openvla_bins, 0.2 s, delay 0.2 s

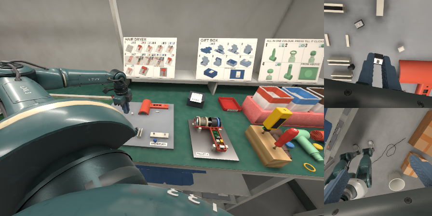R 394 201 -15, 0 78 63, 68 46 -57, 110. L -211 14 648, 0 78 63, 27 -61 75, 15. Base. Head 47 39. Camera 521, 0 -78 -63

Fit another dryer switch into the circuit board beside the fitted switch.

128 128 128 128 128 128 255 153 126 117 129 141 138 0 128 128 128 128 128
